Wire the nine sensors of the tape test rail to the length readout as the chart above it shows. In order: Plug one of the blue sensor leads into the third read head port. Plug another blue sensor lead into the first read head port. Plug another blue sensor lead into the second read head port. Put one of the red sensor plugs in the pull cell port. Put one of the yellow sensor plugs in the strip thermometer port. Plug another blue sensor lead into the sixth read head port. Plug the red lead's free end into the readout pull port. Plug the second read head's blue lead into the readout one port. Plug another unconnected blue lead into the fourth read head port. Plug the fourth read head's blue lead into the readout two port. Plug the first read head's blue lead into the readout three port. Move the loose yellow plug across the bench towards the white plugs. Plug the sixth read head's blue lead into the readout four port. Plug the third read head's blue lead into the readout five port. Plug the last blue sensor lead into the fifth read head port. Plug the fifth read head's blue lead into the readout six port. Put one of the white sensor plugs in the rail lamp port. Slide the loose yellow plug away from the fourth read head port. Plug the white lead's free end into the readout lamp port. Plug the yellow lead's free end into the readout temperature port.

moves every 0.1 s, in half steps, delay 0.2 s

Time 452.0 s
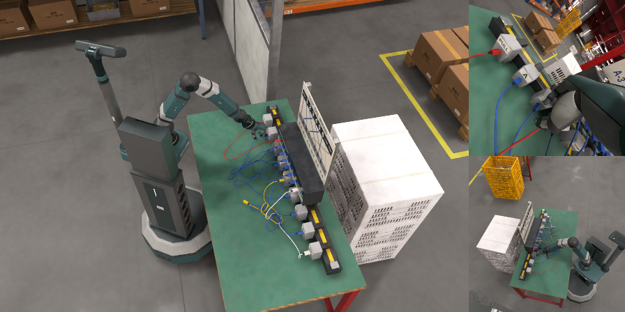C552 R526932616506598483594500533017t515524624i515570625m506543574e439814606

B500500504
B500500515
B500500532
R499500501 B500500548
R499500501 B500500560
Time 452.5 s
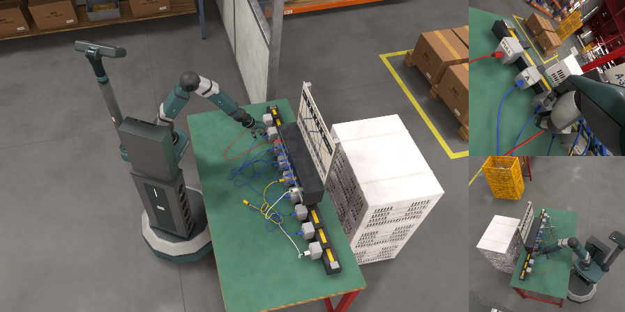C552 R524932624507598483592500539017t515524624i515570625m506543574e438814608

R500500503 B500500568
B500500571
B500500570
B500500565
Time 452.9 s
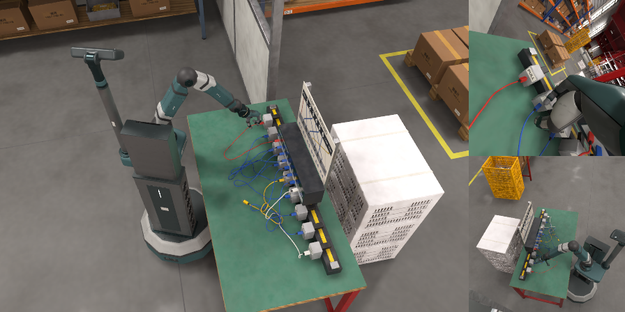C552 R516932647510598485584500554017t515524624i515570625m506543574e433814617

B500500556
B500500542
R500500500 B500500526
R501500499
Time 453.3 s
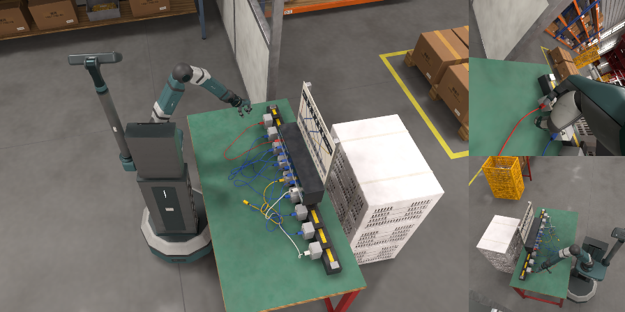C552 R504932667512598487574500567017t515524624i515570625m506543574e428814624

B496500501
B489500498
R500498497 B481500499
B474500499
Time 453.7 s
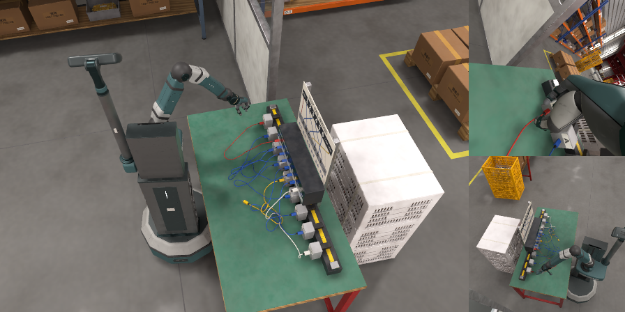C552 R503932667512598487573500568017t515524624i515570625m506543574e427814622

B468500500
B462500500
B455500500
B449500500
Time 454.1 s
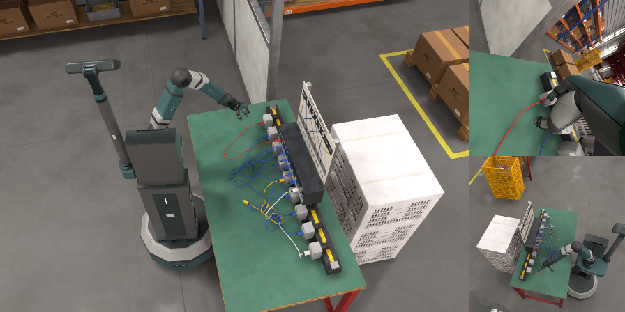C552 R504932652512598487573500568017t515524624i515570625m506543574e428814609

B444500500
B440500500
B435500500
R499500499 B433500500
